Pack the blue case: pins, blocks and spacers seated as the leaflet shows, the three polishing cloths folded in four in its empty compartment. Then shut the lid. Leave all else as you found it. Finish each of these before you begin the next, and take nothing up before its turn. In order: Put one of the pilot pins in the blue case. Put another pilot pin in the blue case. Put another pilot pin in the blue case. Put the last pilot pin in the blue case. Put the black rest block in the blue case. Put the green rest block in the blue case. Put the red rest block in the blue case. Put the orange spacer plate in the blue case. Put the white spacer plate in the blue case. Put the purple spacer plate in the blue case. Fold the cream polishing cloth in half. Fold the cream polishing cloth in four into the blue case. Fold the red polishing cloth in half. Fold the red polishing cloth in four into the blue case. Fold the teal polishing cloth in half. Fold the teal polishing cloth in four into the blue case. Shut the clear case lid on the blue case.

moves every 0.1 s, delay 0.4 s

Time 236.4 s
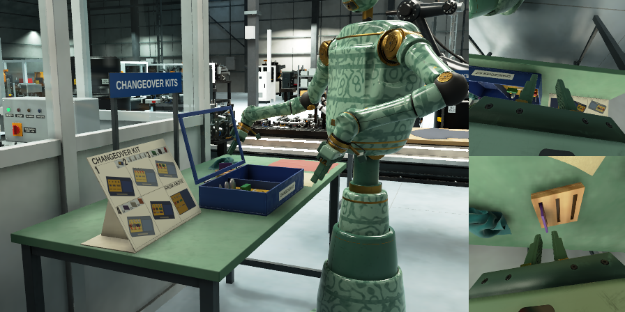C510 R488602828451587492515499401020e584538821 L562589626459587528445500417038e645515580

R500514499501500500500
R500507499
hold
hold
hold
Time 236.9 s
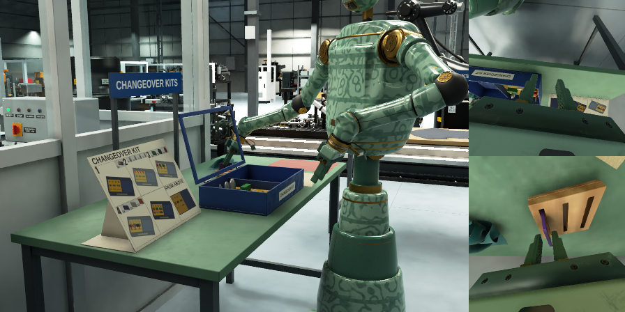C510 R484615828451587493513499401020e575541813 L562589626459587528445500417038e645515580

R500499500500500500480
hold
hold
R500500500
hold
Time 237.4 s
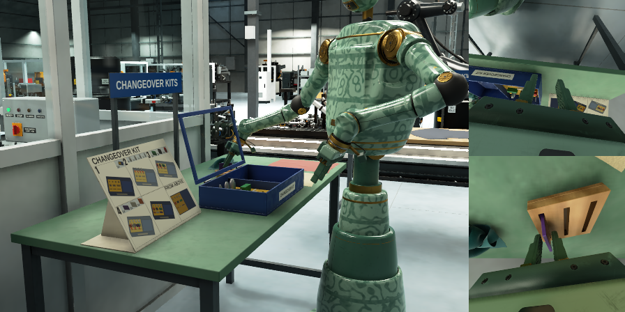C510 R484618828451587494513500401020e575541812 L562589626459587528445500417038e645515580

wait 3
R500496500
R500491500
R500486500
R501482501
R501476501
R503473500
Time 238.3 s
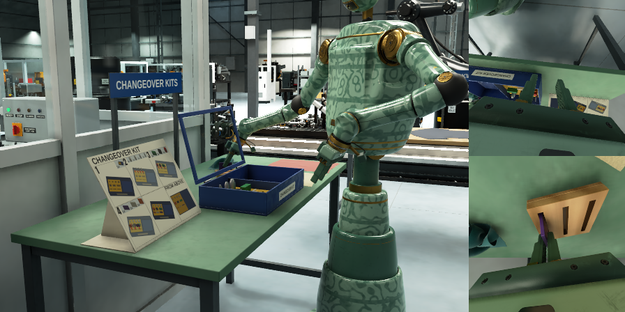C510 R484617828451587494513500401005e575541812 L562589626459587528445500417038e645515580

R512473500499498500500
R523475500499496500500
R532477500500495500500
R538480499500494500500e539488518
R540483497499493500500e541489514
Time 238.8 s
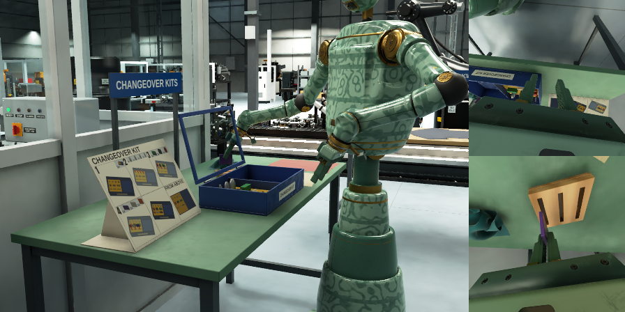C510 R485605828451587494513501401005e580539818 L562589626459587528445500417038e645515580

R541486496499493500500
R540487491499492500500
R539488486499491500500
R537490480499490500500
R535492474500489500500
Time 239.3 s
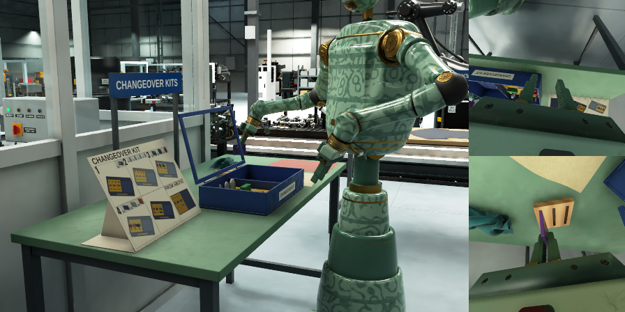C510 R503594827451587489523501403005e599533828 L562589626459587528445500417038e645515580

R532494470500489500500
R529496467499488500500e524497495
R526497464499488500500e519499494
R523497462500488500500e515499495
R519497460500489500500e509500496
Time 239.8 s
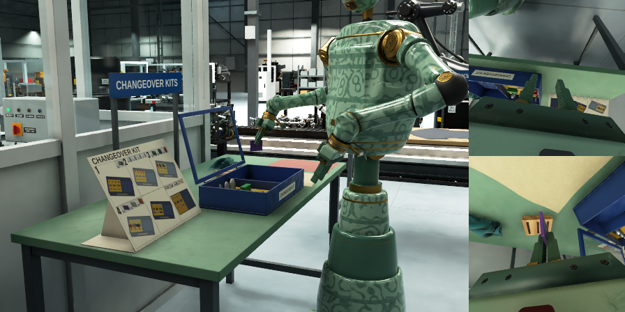C510 R523588817454587480540501408005e618527830 L562589626459587528445500417038e645515580

R515498458499489500500e503503497
R511499457499489499500e498506497
R507498456499490500500e492508497
R503498456499491500500e488510497
R501498456500491500500e483514495
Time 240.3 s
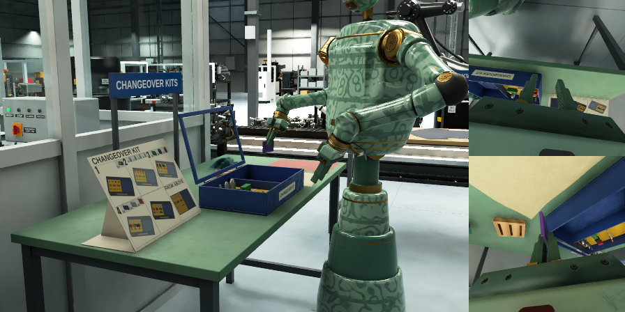C510 R535587797459586471558501419005e627526828 L562589626459587528445500417038e645515580

R499498456500491500500
R496499456500492500500
R494499457499492500500
R493498457499493500500e473521485
R492499458500493500500e473522480
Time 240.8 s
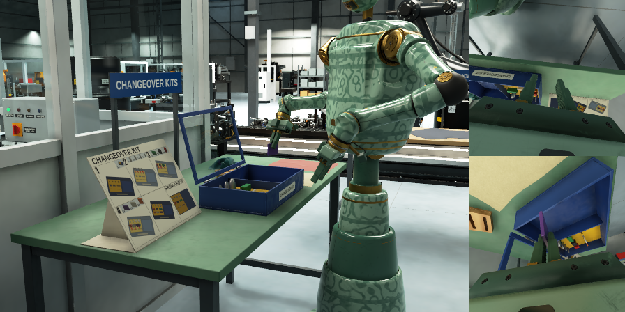C510 R538586773465587464572500430005e623531826 L562589626459587528445500417038e645515580

R492499458500493500500e472522477
R491500457499493500500e473521475
R491500457499493500500e473519473
R491500458500493500500e474517470
R490501459500494500500
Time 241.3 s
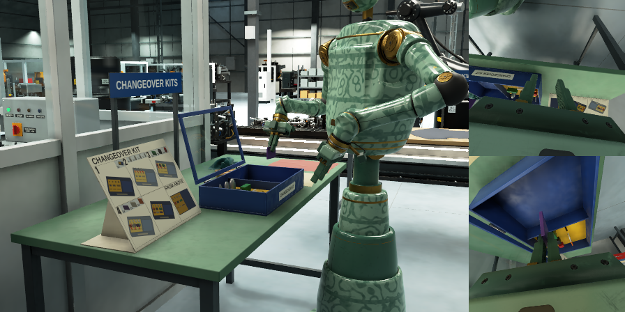C510 R534586750470587460580500441005e609542818 L562589626459587528445500417038e645515580

R489502459500494500500
R488503459500494500500
R487507461500495500500
R487513464500496500500
R489521472500497500500
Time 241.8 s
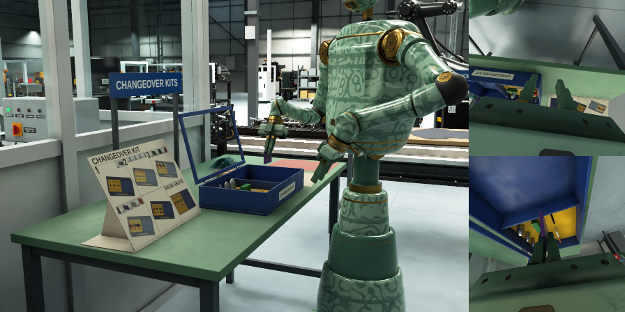C510 R529587728475587457587500451005e594552803 L562589626459587528445500417038e645515580

R492527479499498501500
R495529487499499501500
R497528493e504504489
R499524497500500500500
R500520499
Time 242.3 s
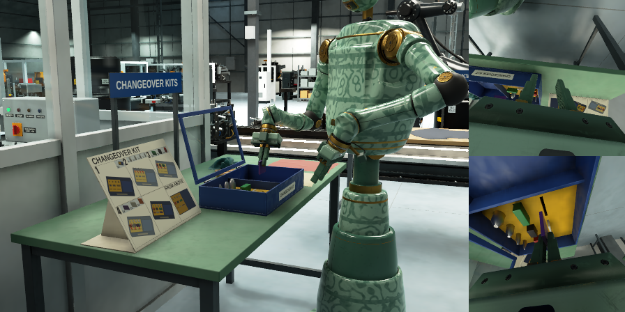C510 R522595709480587455591500458005e583556786 L562589626459587528445500417038e645515580

R500515500
R500511501
R501506501
hold
hold
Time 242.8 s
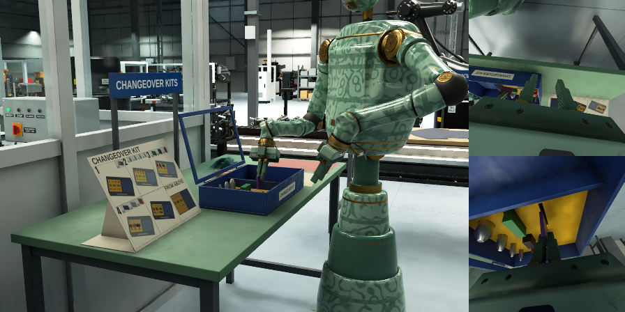C510 R521607706480587455591500459005e584558781 L562589626459587528445500417038e645515580

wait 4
R500499501
hold
hold
hold
R500501500
R500503499499500501500
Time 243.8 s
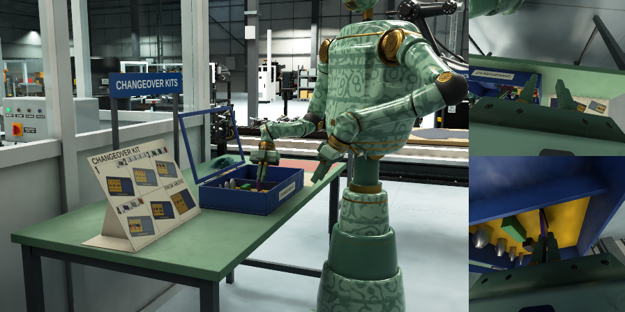C510 R521610706480587455591500459005e584558780 L562589626459587528445500417038e645515580

R500504499498500502500
R501503500497500502500
R500503501
R500503501
hold
R501502501
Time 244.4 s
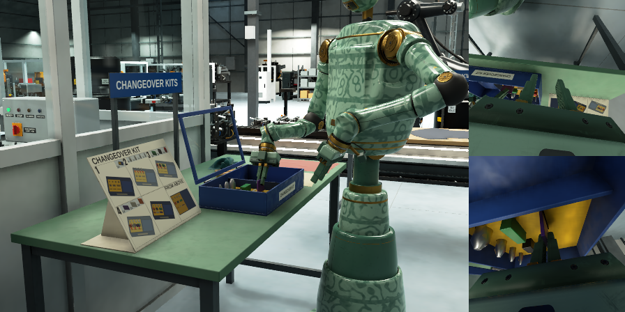C510 R521612706478586453591500459005e585558781 L562589626459587528445500417038e645515580

hold
R501502502
R501503501
R501504501502500499500
R501505500503500499500
R501506500502500498500
R500500501500500500500
R500499501499500500500
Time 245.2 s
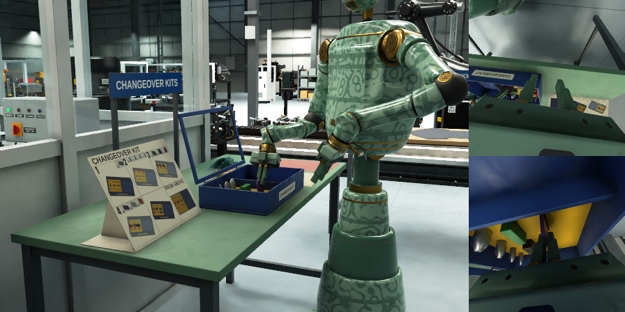C510 R521613706477585452591501459005e585558782 L562589626459587528445500417038e645515580

hold
hold
hold
hold
R501500500501500500500
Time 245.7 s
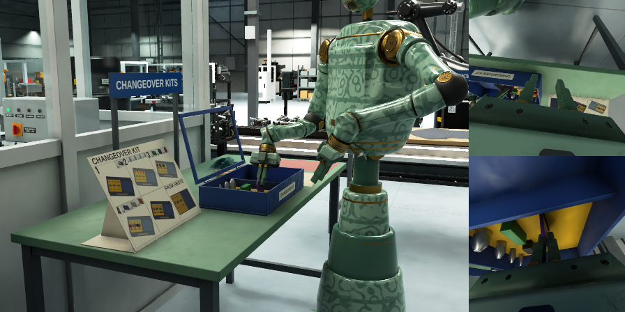C510 R521613706478586454591501458005e585558781 L562589626459587528445500417038e645515580

R502499500
R502498500499500500500
R501499500
hold
R500501500499500500500
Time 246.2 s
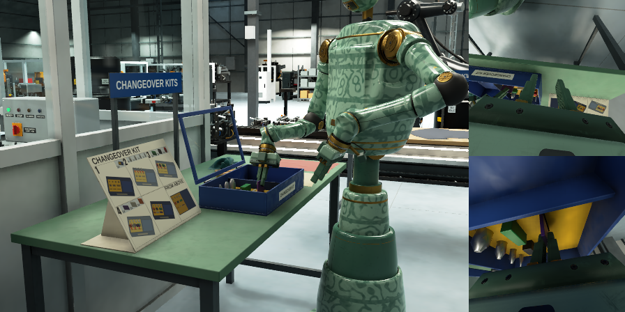C510 R521613706479587455591501459005e585558781 L562589626459587528445500417038e645515580

R500501500
R501501501
R501501502
hold
R501502502501500500500
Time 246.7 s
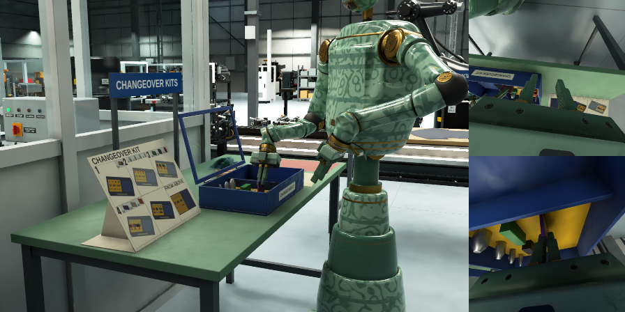C510 R521613706479586453591500458005e585558781 L562589626459587528445500417038e645515580

R501503501502500499500
R501504501503500499500
R500505501503500499500
R500507501503500499500
R500499501500500500500
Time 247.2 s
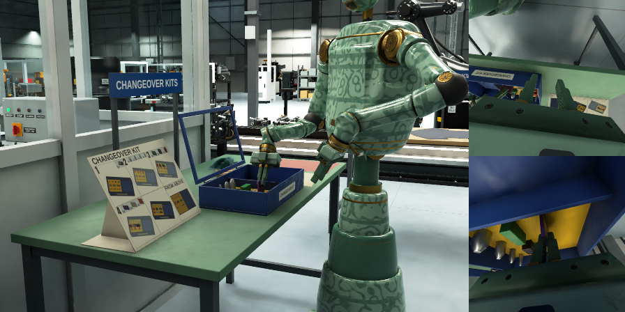C510 R521613706478586453591500458005e585558781 L562589626459587528445500417038e645515580

R501499502
hold
hold
hold
hold
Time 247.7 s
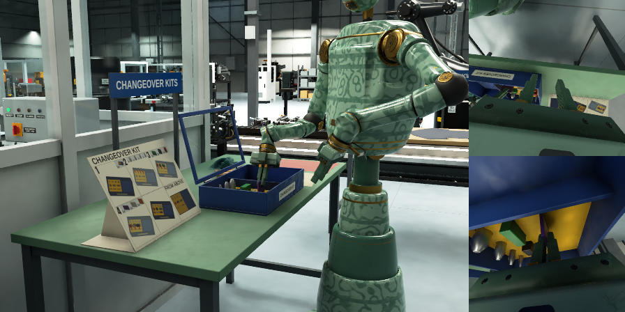C510 R521613706479587456591501458005e584558780 L562589626459587528445500417038e645515580

R500500500501500499500
hold
R500500499501500500500
hold
hold
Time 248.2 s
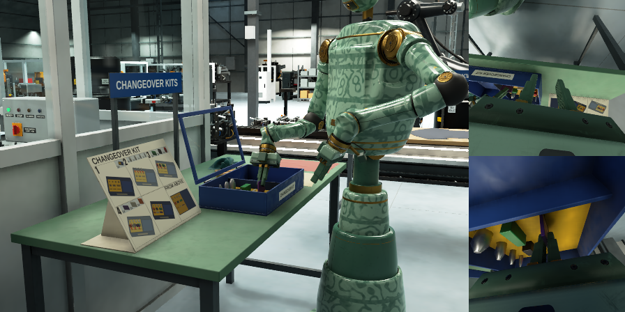C510 R521613706479587456591500458005e585558780 L562589626459587528445500417038e645515580

R500500500
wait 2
R500500499
hold
R500501500
hold
R500502500
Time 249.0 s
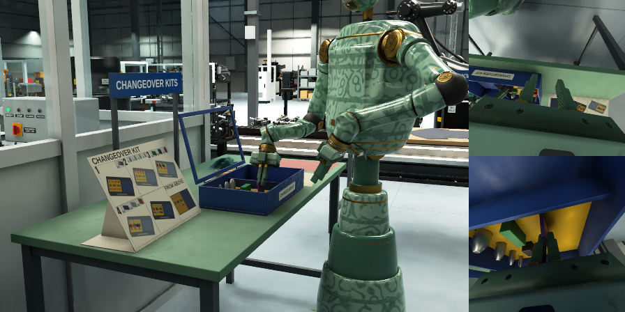C510 R521613706480588457591500458005e584558779 L562589626459587528445500417038e645515580

R500504500
R500506500
R500500500
hold
hold
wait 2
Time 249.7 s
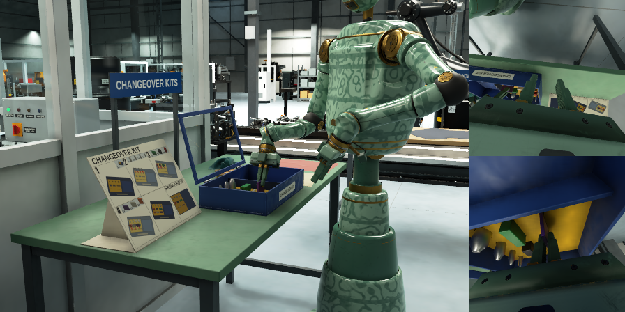C510 R521613705480588457591500458005e584558779 L562589626458587528445500417038e645515580

hold
hold
R500499500
hold
hold
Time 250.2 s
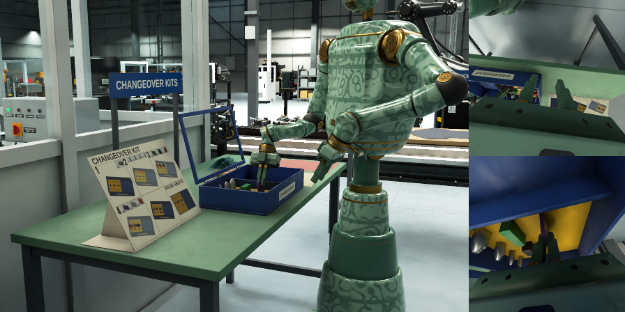C510 R521613705480588457591500458005e584558779 L562589626459587528445500417038e645515580

hold
R499499499
hold
hold
R500500499
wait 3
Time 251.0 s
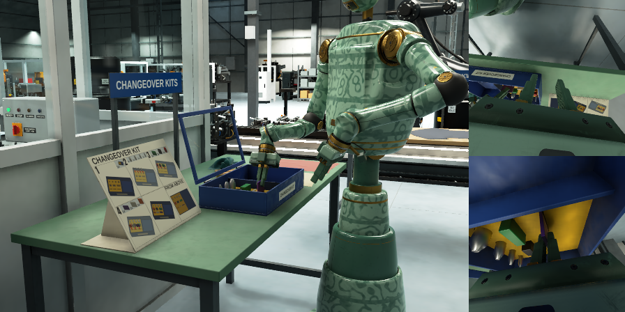C510 R521613705480588457591500458005e584558779 L562589626459587528445500417038e645515580

hold
R500499499
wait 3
R500500500
R500500500499500500500
R500501500498500501500
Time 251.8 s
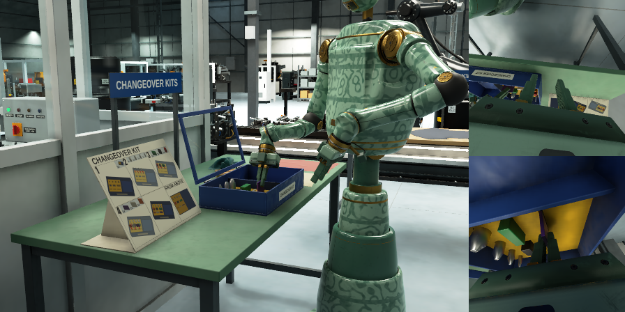C510 R521613705480588457591500458005e583558778 L562589626459587528445500417038e645515580

hold
R500501500
R500502500499500500500
R500502500
R500502500498500501500
R500504500
R500505500
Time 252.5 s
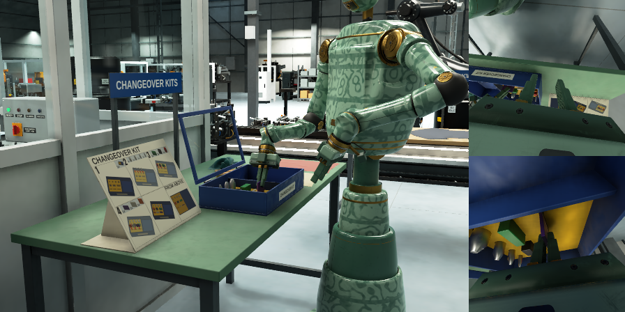C510 R521614705479587455591500458005e584558779 L562589626459587528445500417038e645515580

R500504500
R500504500
R500505500
R501505500
R501504500
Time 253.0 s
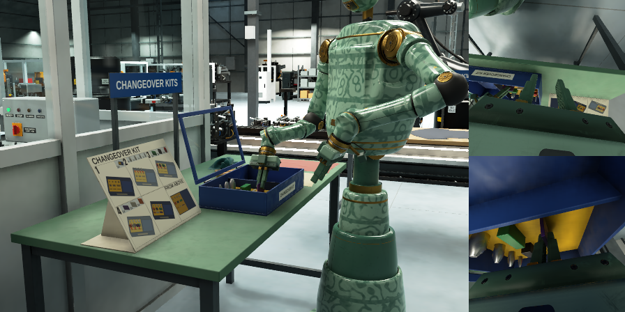C510 R521616705478586454591500458005e584558780 L562589626459587528445500417038e645515580

R500503500
R500502500
hold
hold
R500501500500500500515
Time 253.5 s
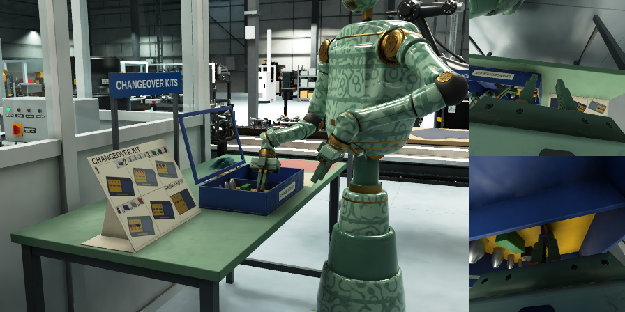C510 R521618705478586454591500458005e584558779 L562589626459587528445500417038e645515580

hold
hold
hold
hold
hold
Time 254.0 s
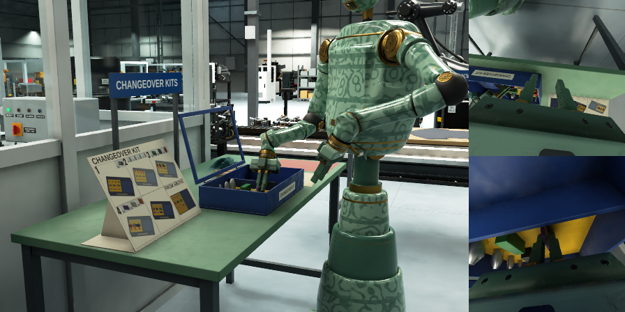C510 R521619705479586454591500458021e584558779 L562589626459587528445500417038e645515580

R500493500
R500486501
R501479501
R501474501
R501466502501500499500
R502460504502500499500
R504459509504499498500
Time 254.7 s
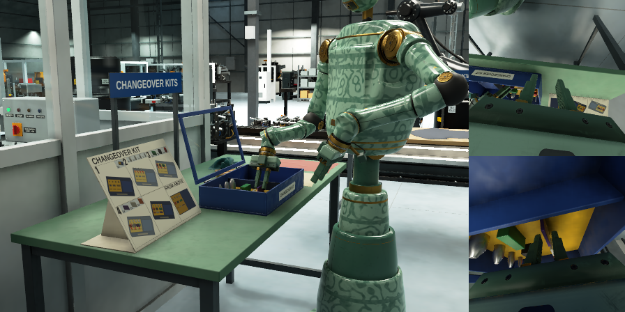C510 R521615705478586454591500458020e584558780 L562589626459587528445500417038e645515580

R506462515505499497500
R509469524506497497500e495495513
R511477532506496497500
R511485532505495497500
R510491529504496497500
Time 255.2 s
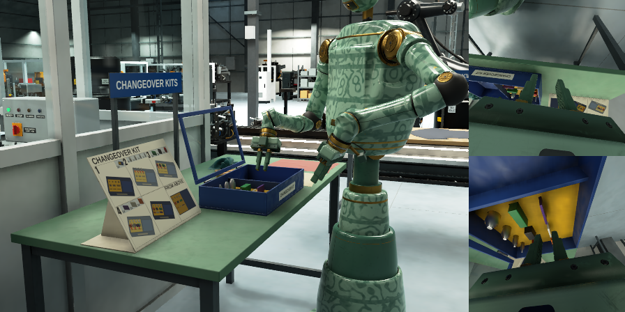C510 R522598707480588456591501459020e583557783 L562589626459587528445500417038e645515580

R508494522503496498500
R506496516502497499500
R503499508
R501500503
hold
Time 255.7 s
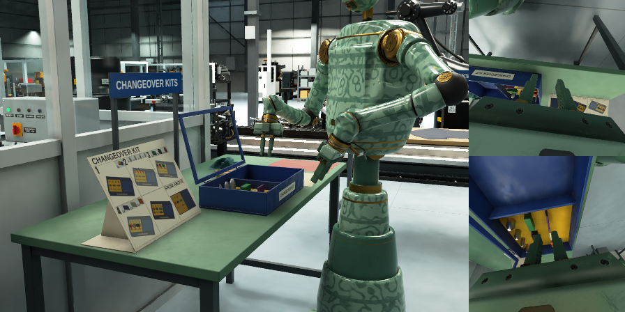C510 R528586723486592464594500465020e581554794 L562589626459587528445500417038e645515580

hold
B500500499
B499497493
B497491481
B495484468
B492478455
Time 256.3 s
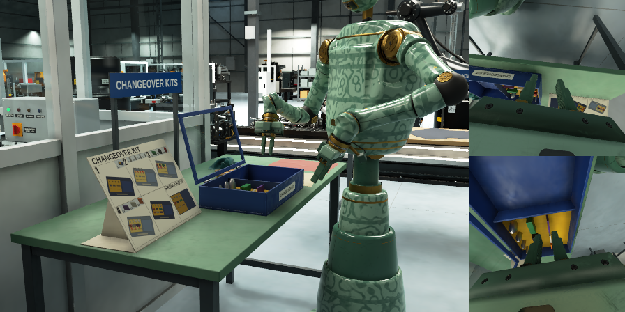C510 R528585726488593465594500467020e581552798 L562589626459587528445500417038e645515580

B490473444
B489469436
B487466429
B486465425
B486464424
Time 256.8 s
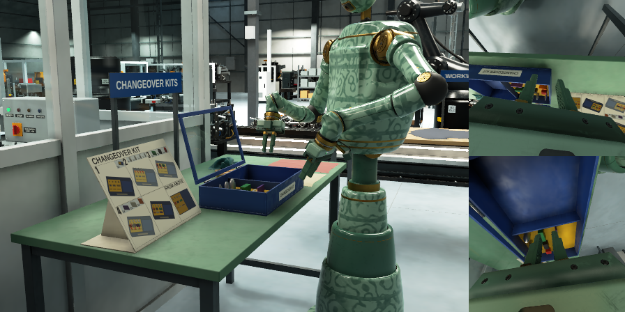C510 R531585745484593467590500457020e590552808 L553589642462587532436500423038e633515586

B487464425
B487466429
B488469436
B491474445
B493479456
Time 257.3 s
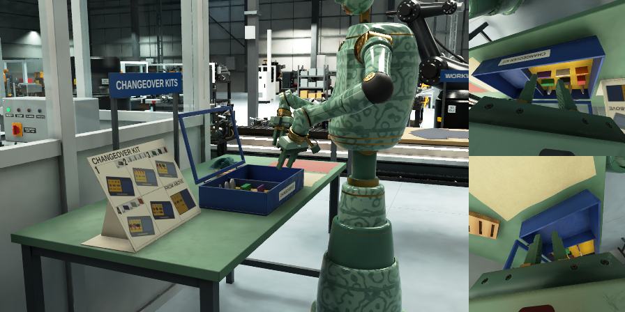C510 R546585789476593472575500434020e619552833 L540589684472587541418500443038e603515607

B495485468
B497491482
hold
hold
hold
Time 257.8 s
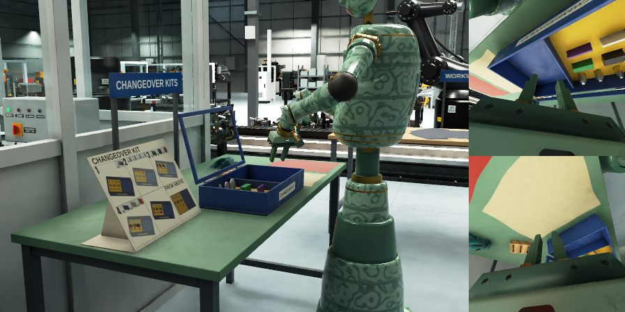C510 R566585819470593477560500420020e648552848 L538589717481587546408500462038e583515631

hold
hold
hold
Re498491516
Re494480532
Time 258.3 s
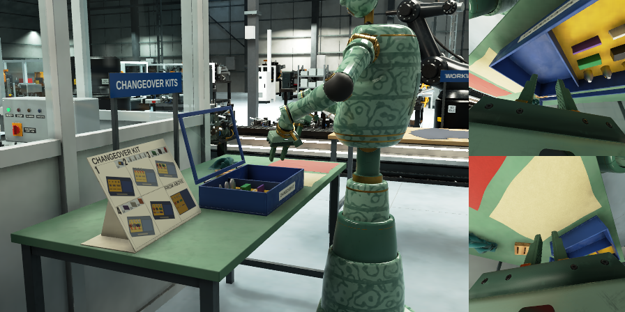C510 R568585821470593478558500419020e652552850 L538589720482587547407500463038e580515635

Re492474538
R501500501e490472536
Re489472532
Re488472528
R501500500e487471525
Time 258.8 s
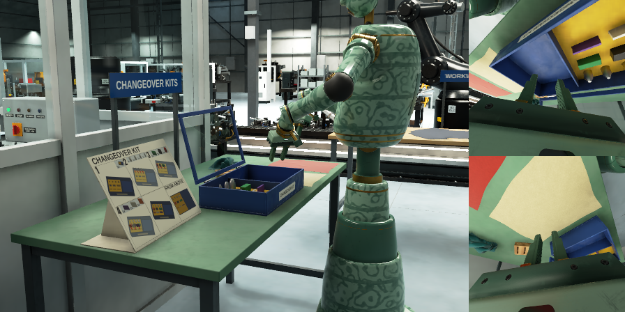C510 R568585821470593478559500419020e651548856 L538589720482587547407500463038e580515635

Re486472522
Re487476517
R501499501
hold
hold
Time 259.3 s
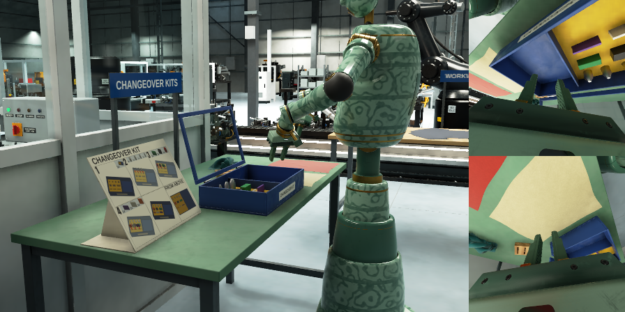C510 R568585821469593479558501419020e645534872 L538589720482587547407500463038e580515635

hold
hold
Le495494500
Le490489500
Le489487500
Le489487501
